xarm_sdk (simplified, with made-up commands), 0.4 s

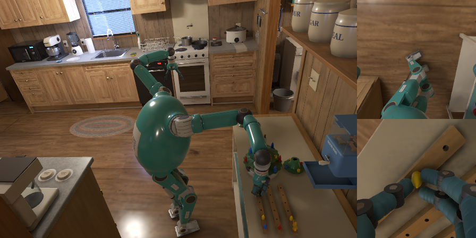R 294 -608 42, 0 0 -100, 94 34 0, 6, tips 0 -12 146, 12 13 147, -12 10 147. L 237 525 270, 0 0 -100, 89 -46 0, 126, tips 0 75 145, 12 -74 147, -12 -74 147. Base. Camera -233 -1244 1000, 22 82 -53, 94 -32 -12
right.set_servo_cartesian([293.6, -608.2, 41.7, -179.9, 0.2, 109.7])
right.set_gripper_position(38)
right.move_thumb(0.0, -11.5, 145.9)
right.move_index(11.5, 12.6, 147.3)
right.move_middle(-11.5, 9.8, 146.8)
left.set_servo_cartesian([237.2, 524.7, 269.8, -179.8, 0.0, 62.9])
left.set_gripper_position(850)
left.move_thumb(0.0, 75.1, 145.4)
left.move_index(11.5, -74.0, 146.6)
left.move_middle(-11.5, -74.0, 146.6)
base.move(0.0, 0.0, 0.0)

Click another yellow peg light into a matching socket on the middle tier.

right.set_servo_cartesian([292.3, -609.1, 42.4, -179.9, 0.2, 109.7])
right.set_gripper_position(0)
right.move_thumb(0.0, 3.4, 138.9)
right.move_index(11.5, 0.0, 142.2)
right.move_middle(-11.5, -1.2, 141.7)
left.set_servo_cartesian([237.2, 524.6, 269.7, -179.8, 0.0, 62.9])
